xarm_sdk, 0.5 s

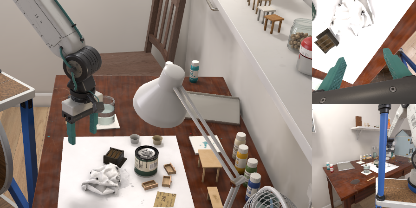R 751 106 148, -1 0 -100, 0 -100 0, 71. Camera 1640 -709 940, -53 69 -49, 77 64 6
arm.set_servo_cartesian([750.8, 106.3, 148.1, 179.7, 0.6, 0.0])
arm.set_gripper_position(547)

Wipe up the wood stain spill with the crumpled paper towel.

arm.set_servo_cartesian([782.4, 129.6, 121.7, 180.2, 0.2, 0.1])
arm.set_gripper_position(523)
